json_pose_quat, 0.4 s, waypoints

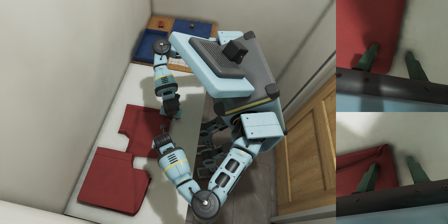R 372 -19 21, -3 -27 -96, -97 26 -4, 60. L 422 174 21, -3 -24 -97, -96 26 -4, 59. Base. Camera 438 584 1059, -4 -52 -85, -100 8 0
{"right": {"position": [0.372, -0.019, 0.021], "rotation": [0.096, 0.601, -0.787, 0.099], "gripper": 0.060}, "left": {"position": [0.422, 0.174, 0.021], "rotation": [0.084, 0.600, -0.790, 0.089], "gripper": 0.059}, "base": [0.000, 0.000, 0.000]}

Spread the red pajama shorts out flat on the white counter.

{"right": {"position": [0.371, -0.019, 0.019], "rotation": [0.100, 0.602, -0.787, 0.096]}, "left": {"position": [0.421, 0.175, 0.020], "rotation": [0.086, 0.601, -0.790, 0.085]}, "base": [-0.010, 0.001, 0.007]}
